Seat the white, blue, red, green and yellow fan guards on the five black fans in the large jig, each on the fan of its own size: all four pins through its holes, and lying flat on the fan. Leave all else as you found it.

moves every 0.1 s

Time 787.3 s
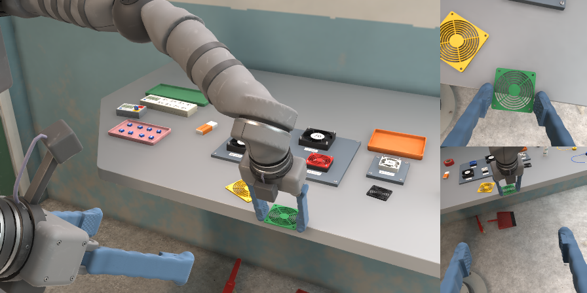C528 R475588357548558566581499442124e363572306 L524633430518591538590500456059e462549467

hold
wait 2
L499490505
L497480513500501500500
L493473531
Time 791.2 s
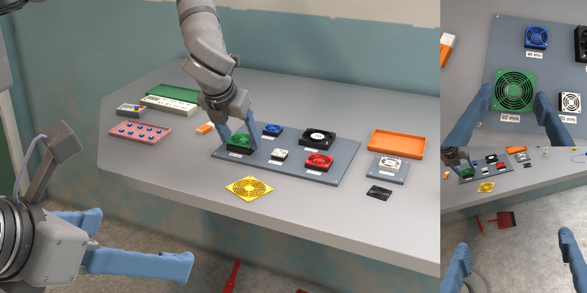C528 R475588357548558566581499442124e363572306 L508626495525585547588501452059e468525530

L501502500
L500502500
L500502500
L500502500
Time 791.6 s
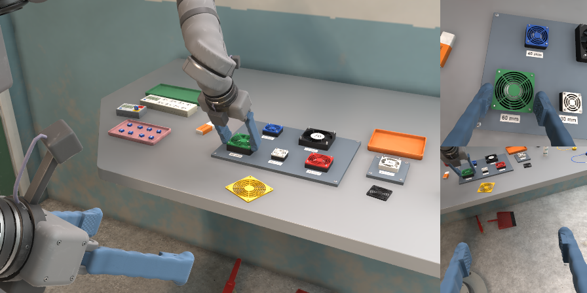C528 R475588357548558566581499442124e363572306 L508627495525585547588501452059e468525530

hold
hold
L500501500500500500510
hold
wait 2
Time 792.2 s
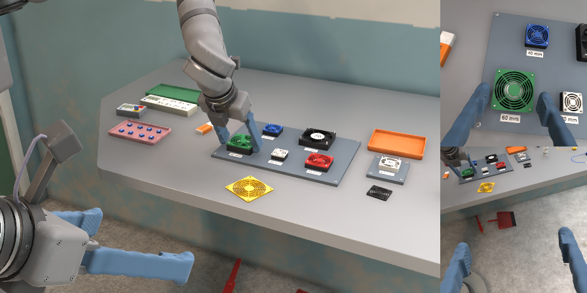C528 R475588357548558566581499442124e363572306 L508627495525585547588501452069e469525530

hold
hold
L500488498499503501500
L501477493498507501496
L503476474497512502500
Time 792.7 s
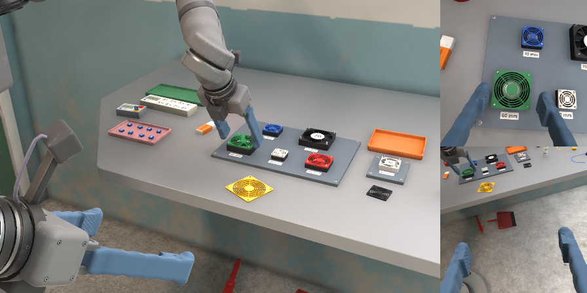C528 R475588357548558566581499442124e363572306 L508623494527586544585501448069e468523531

L504484453496515503491
L506493436496517504500
L506499431495518504488
L506504432495517503500
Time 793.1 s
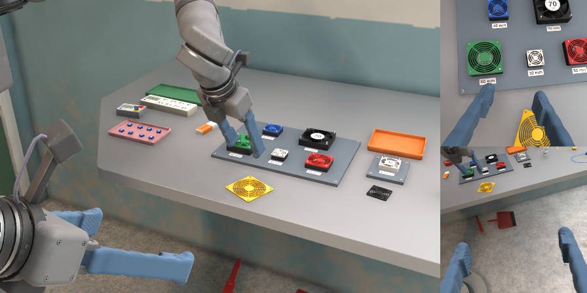C528 R475588357548558566581499442124e363572306 L510620473531589535573501432056e469522523

L505508438495515502500
L503513453497510501500
L503515470
L502513485499502500500
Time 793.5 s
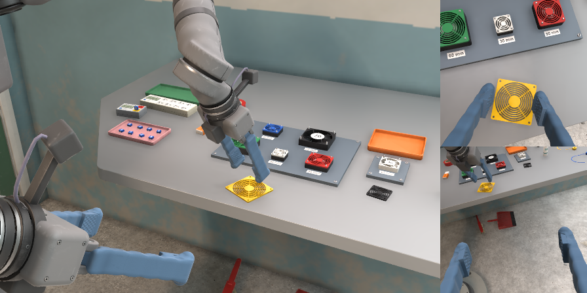C528 R475588357548558566581499442124e363572306 L511624458533590529565501424056e471526512

L501507494
hold
hold
hold
L505505504500501500488
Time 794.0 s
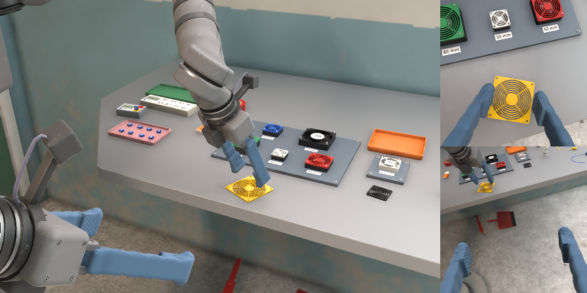C528 R475588357548558566581499442124e363572306 L511625457533590528565500424056e471528511

L510509508
L511514510500501500500
L509514508
L505514505
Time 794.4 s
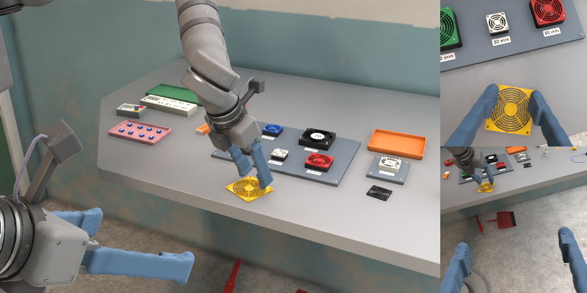C528 R475588357548558566581499442124e363572306 L514629460533590528564500423044e472531512

L502513501
L498509496500496500500
L494506492500491500500
L490506486500486500500
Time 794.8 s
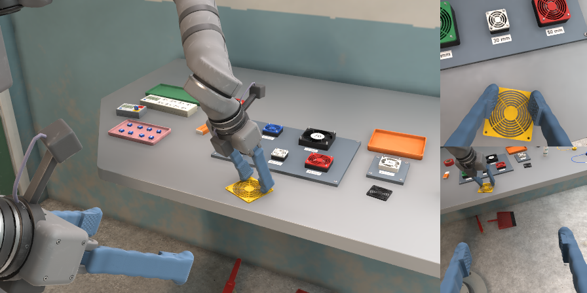C528 R475588357548558566581499442124e363572306 L515631460532590529567500426044e472532511

L487506482501482500500
L485506479501480500500
L484506478501479500500
L485506479500480500500
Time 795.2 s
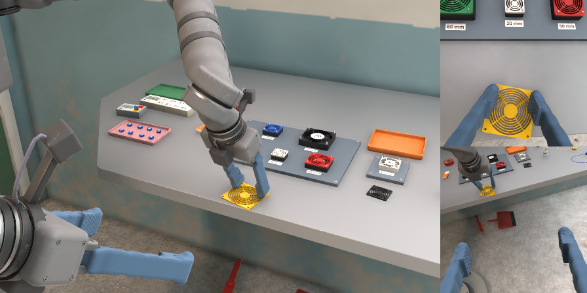C528 R475588357548558566581499442124e363572306 L511631453526589536582500442044e472535501

L486506481500481500500
L488506484500485500500
L490506488500488500500
L493506493
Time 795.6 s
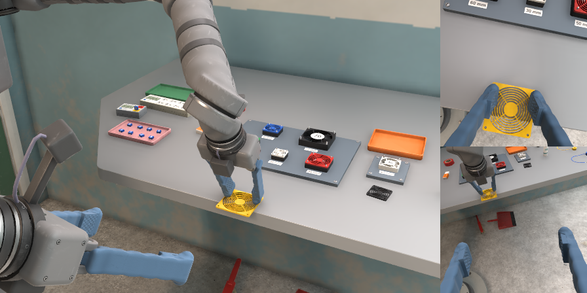C528 R475588357548558566581499442124e363572306 L507631448519589541591500459044e471537493

hold
hold
hold
L499500500
L500496500499500501535
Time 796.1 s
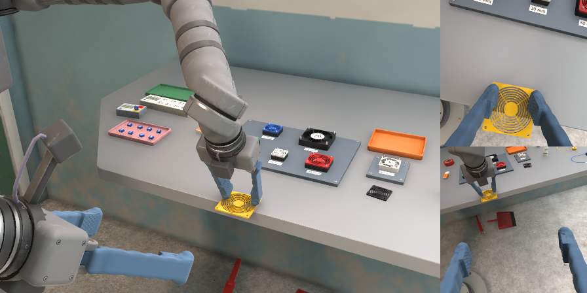C528 R475588357548558566581499442124e363572306 L507631447518589541592500461044e470537491

L500495500
hold
hold
hold
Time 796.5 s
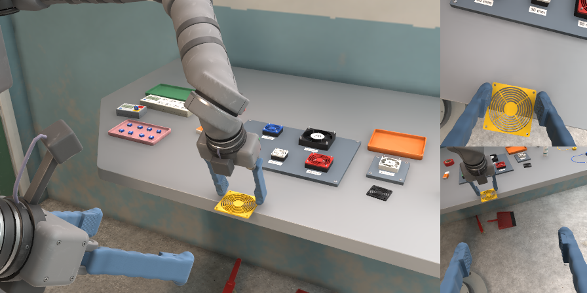C528 R475588357548558566581499442124e363572306 L507630447517590541592500461076e471536492

hold
hold
hold
L495503487500503500500
L490506476500506500500
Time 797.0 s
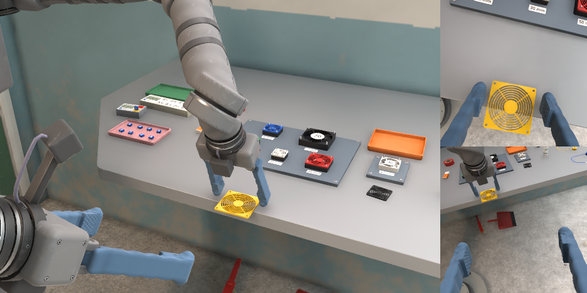C528 R475588357548558566581499442124e363572306 L506630445517590540592500460079e470536492

L489508477501506500500
L493507487
L498505496
L500503499
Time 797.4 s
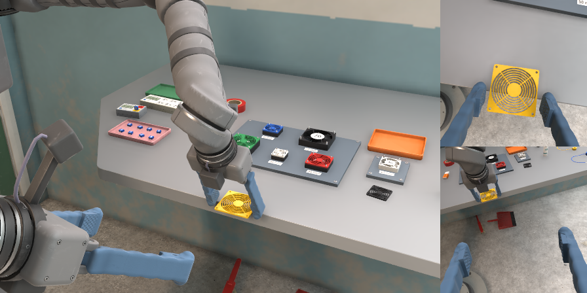C528 R475588357548558566581499442124e363572306 L504633441519589541590501456079e469538486

hold
hold
L500500500499500500481
L500500500
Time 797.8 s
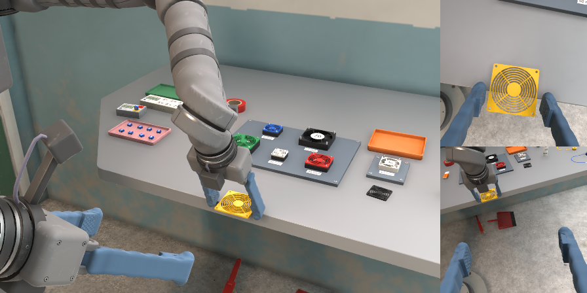C528 R475588357548558566581499442124e363572306 L504633440519590540590500456079e469539486

hold
hold
hold
hold
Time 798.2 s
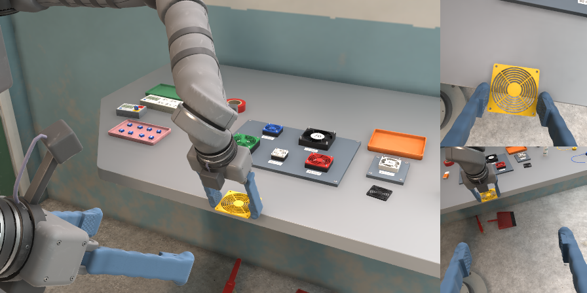C528 R475588357548558566581499442124e363572306 L504633441519590540590500456068e469539487

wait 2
L503490504
L508481510
L519474524
L528475537500501500500
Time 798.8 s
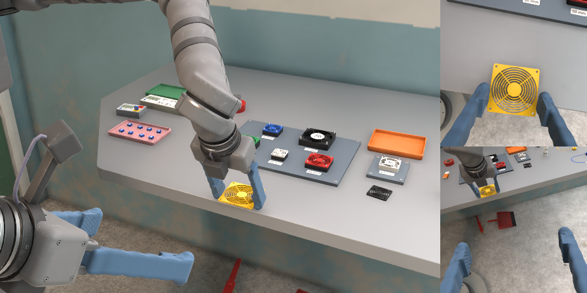C528 R475588357548558566581499442124e363572306 L506628444520590540590500456068e470535490

L537478548
L540484552
L542489554
L543494555501501500500
